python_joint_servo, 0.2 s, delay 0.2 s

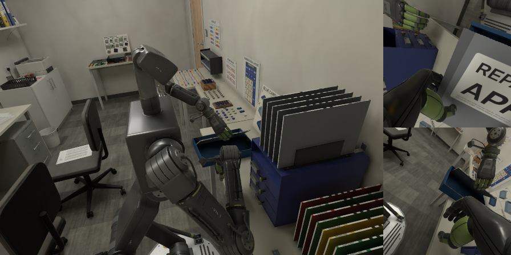R joints 31 22 -58 129 51 -83 -8, 261 37 113, 0 1 -100, 4 100 1, 32, tips 15 23 124, 21 70 126, 4 71 125, -13 71 122, -27 73 109. L joints 26 93 -52 126 80 -29 -70, 379 334 124, 56 22 -80, -3 97 24, 35, tips 15 -22 124, 21 -72 126, 4 -72 125, -13 -73 122, -27 -74 109. Torso joints 446. Base. Camera 59 -716 834, 11 86 -50, 98 -19 -10
right.servo_j([0.542, 0.386, -1.011, 2.254, 0.886, -1.448, -0.148])
right.gripper.move(0.032)
right.move_thumb(0.015, 0.023, 0.124)
right.move_index(0.021, 0.070, 0.126)
right.move_middle(0.004, 0.071, 0.125)
right.move_ring(-0.013, 0.071, 0.122)
right.move_little(-0.027, 0.073, 0.109)
left.servo_j([0.448, 1.619, -0.905, 2.205, 1.402, -0.509, -1.214])
left.gripper.move(0.035)
left.move_thumb(0.015, -0.022, 0.124)
left.move_index(0.021, -0.072, 0.126)
left.move_middle(0.004, -0.072, 0.125)
left.move_ring(-0.013, -0.073, 0.122)
left.move_little(-0.027, -0.074, 0.109)
torso.move(0.446)
base.move(0.000, 0.000, 0.000)

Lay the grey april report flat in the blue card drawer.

left.servo_j([0.402, 1.458, -0.936, 2.206, 1.043, -0.546, -0.948])
left.move_ring(-0.013, -0.071, 0.121)
